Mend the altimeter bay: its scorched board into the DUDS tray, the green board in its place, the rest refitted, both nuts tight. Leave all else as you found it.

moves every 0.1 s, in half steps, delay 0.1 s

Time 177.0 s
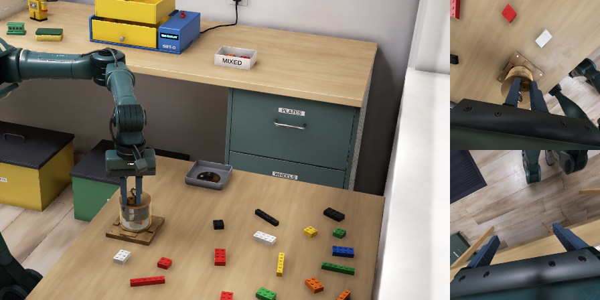C527 R369696525500600500542500591110e309653480 L453711588500600500401500483021e430656660

L497500500500592500500
L497500500500616500500
L496500501501614502500
L498500501501574502500
L498500501500530500500
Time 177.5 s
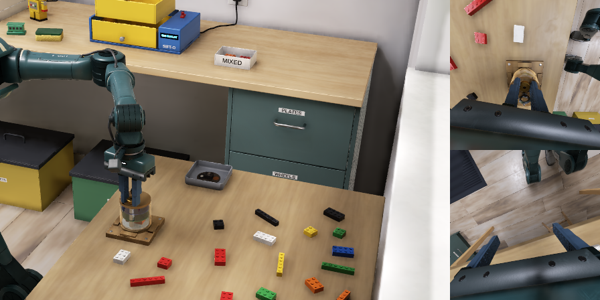C527 R369696525500600500542500591110e309653480 L452711588500600500422500562021e430656660

hold
L500500500
L500500500500502500510
L500500500500502500506
hold
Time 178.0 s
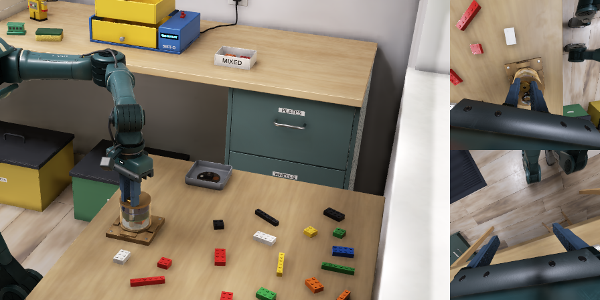C527 R369696525500600500542500591110e309653480 L452711588500600500423500564027e430656660

hold
L500496500
L500472500
L502448506
L508450529500502500500
